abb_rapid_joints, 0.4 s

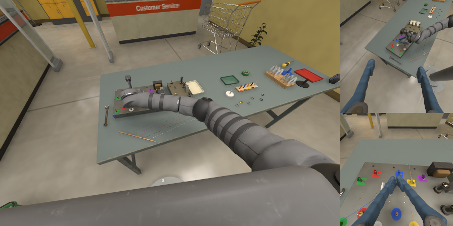R joints 62 -4 -82 73 33 -85 -91, 683 149 91, 81 10 -58, 23 -96 16, 1. L joints 20 79 39 109 -118 135 -79, 378 459 481, 53 -43 -73, -79 -57 -24, 124. Camera 93 -9 618, 59 -7 -80, -12 -99 0
T_ROB_R: MoveAbsJ [62.1,-3.5,-81.9,72.6,32.9,-84.9,-90.6], vmax, fine, tool0;
T_ROB_R: g_MoveTo 1.3;
T_ROB_L: MoveAbsJ [19.6,78.9,39.0,109.1,-118.0,135.3,-79.0], vmax, fine, tool0;
T_ROB_L: g_MoveTo 124.0;

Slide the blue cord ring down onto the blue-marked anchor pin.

T_ROB_R: MoveAbsJ [60.7,-7.0,-82.6,74.8,39.7,-106.5,-93.1], vmax, fine, tool0;
T_ROB_R: g_MoveTo 2.3;
T_ROB_L: MoveAbsJ [19.6,79.0,38.9,109.2,-118.0,135.2,-79.0], vmax, fine, tool0;
